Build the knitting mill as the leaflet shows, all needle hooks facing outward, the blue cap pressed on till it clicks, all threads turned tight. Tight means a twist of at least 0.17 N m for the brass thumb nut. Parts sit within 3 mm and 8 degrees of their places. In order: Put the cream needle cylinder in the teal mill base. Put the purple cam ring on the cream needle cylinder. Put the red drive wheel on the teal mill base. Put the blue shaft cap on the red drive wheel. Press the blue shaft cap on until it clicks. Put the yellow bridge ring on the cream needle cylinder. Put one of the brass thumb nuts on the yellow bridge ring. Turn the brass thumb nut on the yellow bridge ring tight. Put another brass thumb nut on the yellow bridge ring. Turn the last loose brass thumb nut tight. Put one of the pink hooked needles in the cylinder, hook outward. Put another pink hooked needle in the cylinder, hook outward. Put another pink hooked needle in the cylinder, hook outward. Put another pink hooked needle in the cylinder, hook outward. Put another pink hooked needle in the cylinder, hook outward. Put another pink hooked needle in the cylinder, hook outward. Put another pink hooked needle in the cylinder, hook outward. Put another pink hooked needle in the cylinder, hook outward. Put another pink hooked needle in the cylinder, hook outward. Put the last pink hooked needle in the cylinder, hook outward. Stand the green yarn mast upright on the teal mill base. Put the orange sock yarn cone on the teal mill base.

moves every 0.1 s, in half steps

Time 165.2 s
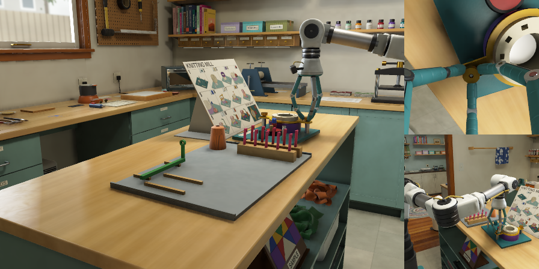C513 R596560574501600502505498600018t500484699i513507699m487508699e679504551

R501496498500646500500
R502494496500646500500
R502494496500646500500
R502494496500646500500
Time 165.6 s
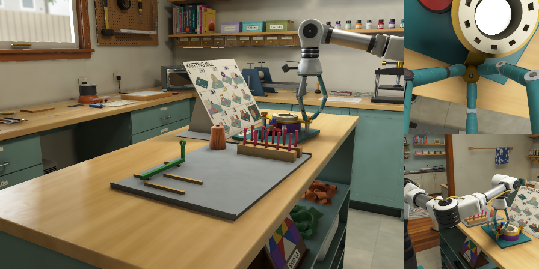C513 R596560574502600500577499564018t500485699i513508699m486508699e679505551

R500496496501646498500
R500496496501646498500e501494503
R500494496501646498500
R501494498502646501500
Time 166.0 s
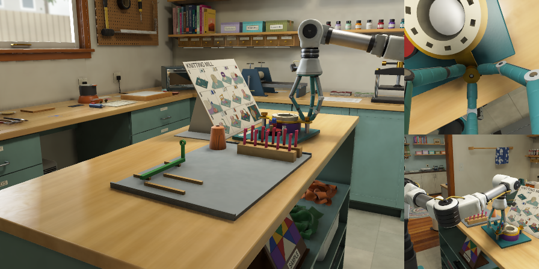C513 R596560574502600498599498488018t500485699i513508699m487509699e679504551

R501494498502646501500
R502494496502646501500i481487492m517485492
R500496496500646500500
R499496497500646500500
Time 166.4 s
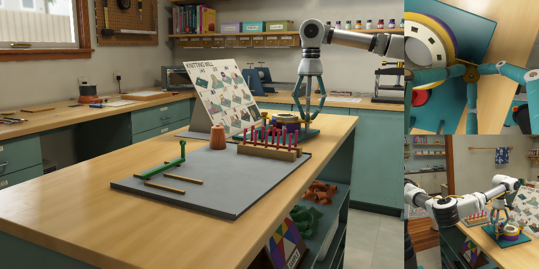C513 R596560574500600498559498419018t500485699i513507699m487508699e680503551

R499496497500646500500
R499494497500646500500
R499494497500646500500
R501496498500646500500
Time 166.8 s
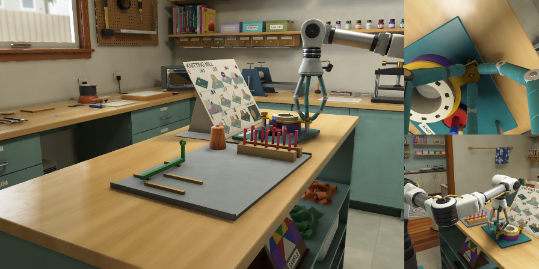C513 R596560574499600498481498402018t500485699i514507699m487508699e681502550

R501496498500646500500
R501496498502646501500i480489491m516484492
R499494497500646500500
R499494497500646500500
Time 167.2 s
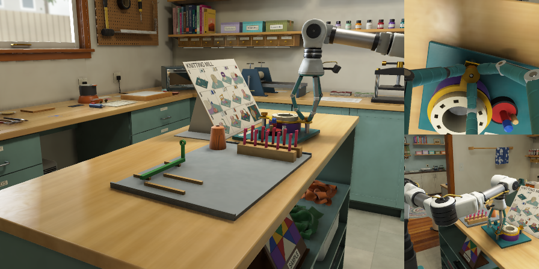C513 R596560574498600500415498447018t500484699i513507699m487508699e682502550

R499496497500638500500
R501496498500600500500
hold
R501494498500520500500
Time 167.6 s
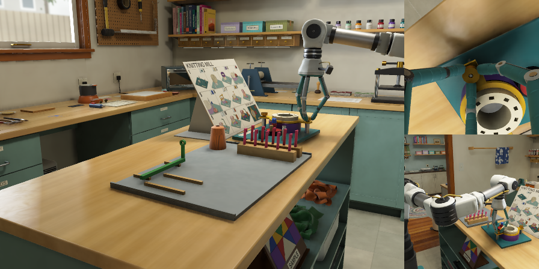C513 R596560574498600501400498505018t500484699i513507699m486507699e682502550

hold
hold
hold
R503496499t500508498i491494497m508493497
R504496497502492501500t500500499i499500500m500500501
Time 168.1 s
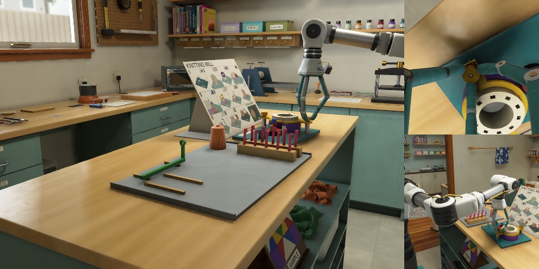C513 R596560574498600501400498509019t500483699i514507699m486507699e682502550

R504496497502454501500t500499500i501501500m499500500
R504498497500410500500t500499500m499501500
R503498499501376498500t500498500i501500499m498501499
R501498498501360498500t500497500i502500500
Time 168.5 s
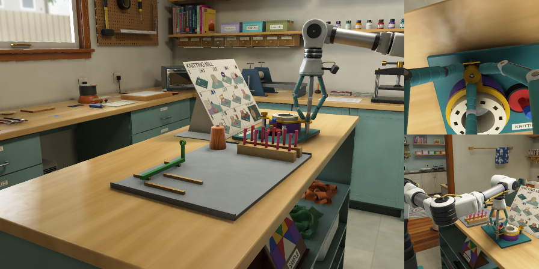C513 R596560574498600500404498471023t500482699i515509699m484508699e682502550

R501496498500356500500i502500500m498501500
R501496498500354500500t500499500
R501496498500354500500
R499498497500354500500i501501500m499501500
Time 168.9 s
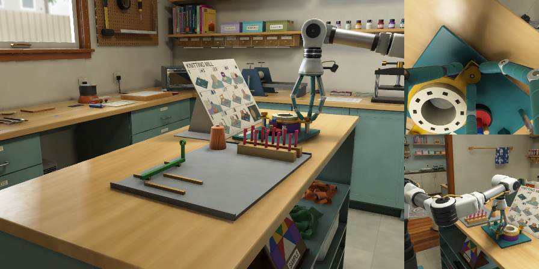C513 R596560575499600499464498407027t500479699i517509699m483509699e682502550

R500498496500354500500t500499500i502501500
R500498496500354500500m499501500
R502496496500354500500i501501500
R501496498500354500500
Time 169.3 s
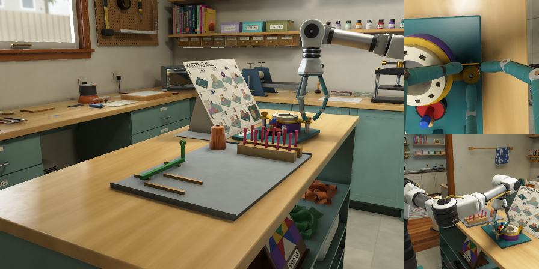C513 R596560574500600498544498410030t500478699i519511699m482510699e680503551

R501496498500354500500
R499498497499354502500
R500496496499354502500
R500498496499354502500
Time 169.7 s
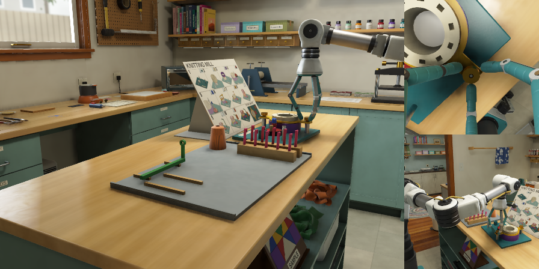C513 R596560574501600498596498472030t500478699i519511699m482510699e679504551

R500496496502356501500
R501498498502356501500
R501496498502354501500
R502496496500354500500
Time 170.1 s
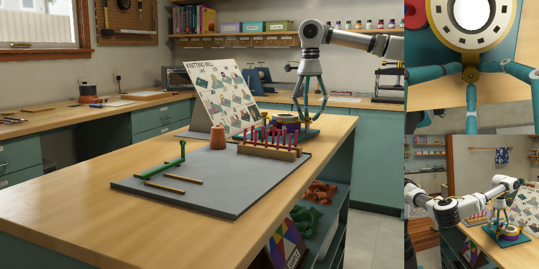C513 R596560575502600500586498551030t500478699i519511699m482510699e679505551

R500496496500354500500
R500496496500354500500
R502496496500354500500
R502496496500354500500
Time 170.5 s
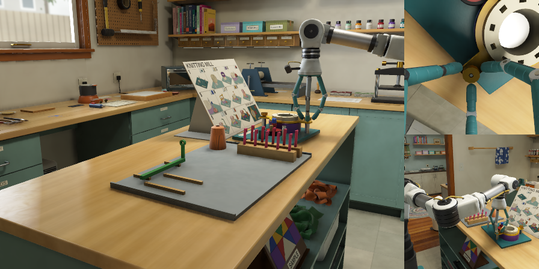C513 R596560574501600502521498598030t500478699i519511699m482510699e680504551

R502496496500354500500
R502498496500354500500
R501498498500354500500
R501498498500362500500
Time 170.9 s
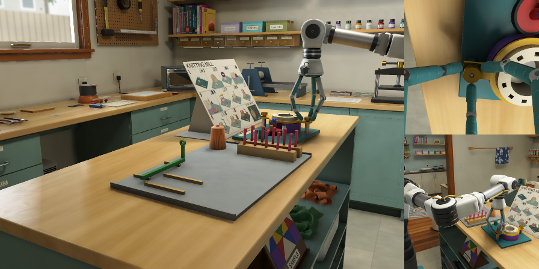C513 R596560574500600502443498582030t500478699i519511699m482510699e681503550

R501496498500400500500
hold
R502496496500480500500
Rt500502500i498499500m502499500
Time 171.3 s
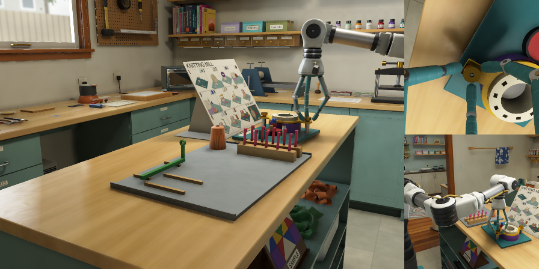C513 R596560575499600502419498559030t500478699i519511699m482510699e681503550

Rt500504500i496498500m504498500
hold
Rt500504500i496498500m504498500
Rt500504500i500499500m504498500
Rt500499500i501500500
